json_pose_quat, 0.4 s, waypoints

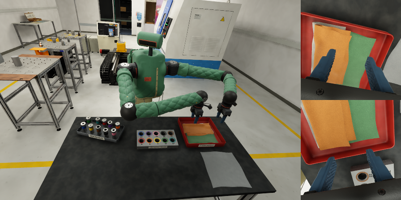R 649 179 1031, 0 1 -100, 97 -25 0, 54. L 704 385 1033, 0 0 -100, 97 -26 0, 54. Base. Camera 1300 -472 1747, -77 32 -56, 34 94 7
{"right": {"position": [0.649, 0.179, 1.031], "rotation": [0.003, -0.792, -0.610, -0.002], "gripper": 0.054}, "left": {"position": [0.704, 0.385, 1.033], "rotation": [0.001, 0.793, 0.609, -0.001], "gripper": 0.054}, "base": [0.000, 0.000, 0.000]}

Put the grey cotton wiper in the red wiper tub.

{"right": {"position": [0.801, 0.165, 1.014], "rotation": [0.001, -0.800, -0.600, -0.001]}, "left": {"position": [0.860, 0.368, 1.016], "rotation": [0.002, 0.801, 0.599, 0.001]}}
